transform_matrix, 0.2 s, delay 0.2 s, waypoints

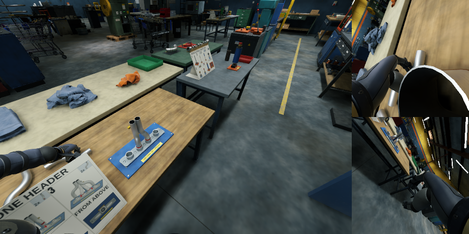R 259 -620 993, 53 9 -84, 44 82 36, 44, tips 15 17 124, 24 77 126, 6 76 125, -10 41 66, -21 39 59. L 422 646 780, -6 20 -98, -96 -29 0, 47, tips 15 -16 124, 24 -78 125, 7 -78 126, -10 -40 66, -21 -39 60. Base. Head 10 42. Camera 133 14 1449, 73 13 -67, 17 -99 0
right matrix: -0.728 0.437 0.529 0.259 0.560 0.823 0.091 -0.620 -0.395 0.363 -0.844 0.993; gripper: 0.044; thumb: 0.015 0.017 0.124; index: 0.024 0.077 0.126; middle: 0.006 0.076 0.125; ring: -0.010 0.041 0.066; little: -0.021 0.039 0.059
left matrix: 0.287 -0.956 -0.060 0.422 -0.936 -0.293 0.197 0.646 -0.206 0.000 -0.979 0.780; gripper: 0.047; thumb: 0.015 -0.016 0.124; index: 0.024 -0.078 0.125; middle: 0.007 -0.078 0.126; ring: -0.010 -0.040 0.066; little: -0.021 -0.039 0.060
base: 0.000 0.000 0.000
head: 0.172 0.733

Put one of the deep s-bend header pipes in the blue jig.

right matrix: -0.728 0.437 0.529 0.259 0.560 0.823 0.091 -0.620 -0.396 0.362 -0.844 0.992; gripper: 0.045; index: 0.023 0.077 0.126
left matrix: 0.296 -0.954 -0.059 0.422 -0.933 -0.301 0.198 0.647 -0.207 -0.003 -0.978 0.778; gripper: 0.042; thumb: 0.015 -0.019 0.124; index: 0.024 -0.074 0.125; middle: 0.007 -0.073 0.126
base: 0.000 0.000 -0.001
head: 0.169 0.733
